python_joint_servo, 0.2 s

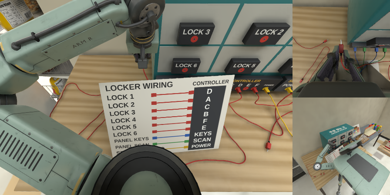R joints -71 103 57 131 -98 -94 -65, 630 11 251, 44 1 -90, 1 -100 0, 12. Torso joints 601. Base. Head 0 53. Camera 230 0 561, 60 0 -80, 0 -100 0
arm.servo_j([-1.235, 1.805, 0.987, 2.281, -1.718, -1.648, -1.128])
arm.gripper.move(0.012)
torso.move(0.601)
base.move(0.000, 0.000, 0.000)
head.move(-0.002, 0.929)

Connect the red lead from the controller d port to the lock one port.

arm.servo_j([-1.232, 1.808, 0.988, 2.281, -1.717, -1.649, -1.131])
arm.gripper.move(0.000)
base.move(0.000, -0.025, 0.000)
